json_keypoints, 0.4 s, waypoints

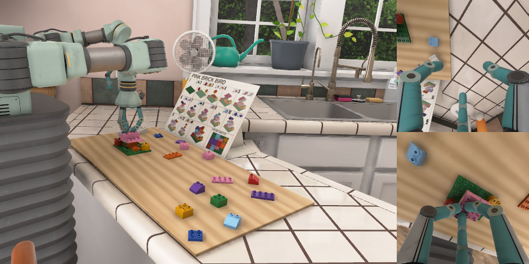R 496 73 78, 0 0 -100, -9 -100 0, 10, tips 0 -12 142, 12 5 143, -13 5 143. L 603 318 193, 0 0 -100, -47 88 0, 85, tips 0 51 147, 44 -25 147, -44 -25 147. Base. Camera -137 -999 442, 65 70 -28, 74 -67 5
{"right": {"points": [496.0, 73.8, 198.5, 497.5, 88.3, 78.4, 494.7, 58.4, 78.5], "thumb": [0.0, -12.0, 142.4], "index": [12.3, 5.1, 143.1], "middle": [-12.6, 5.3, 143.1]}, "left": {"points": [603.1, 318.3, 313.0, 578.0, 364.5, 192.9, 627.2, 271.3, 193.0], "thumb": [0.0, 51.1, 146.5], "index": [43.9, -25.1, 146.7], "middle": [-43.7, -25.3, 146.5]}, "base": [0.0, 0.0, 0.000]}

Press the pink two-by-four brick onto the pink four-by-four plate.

{"right": {"points": [495.6, 74.9, 213.5, 498.0, 98.7, 93.5, 493.6, 50.8, 93.6], "thumb": [0.0, -21.2, 146.3], "index": [19.9, 12.4, 147.7], "middle": [-18.3, 10.7, 146.5]}, "left": {"points": [602.0, 318.6, 313.6, 577.0, 365.0, 193.5, 626.4, 271.3, 193.8], "thumb": [0.0, 50.9, 146.5], "index": [44.3, -25.1, 146.7], "middle": [-44.0, -25.0, 146.5]}, "base": [-0.1, 0.1, 0.001]}
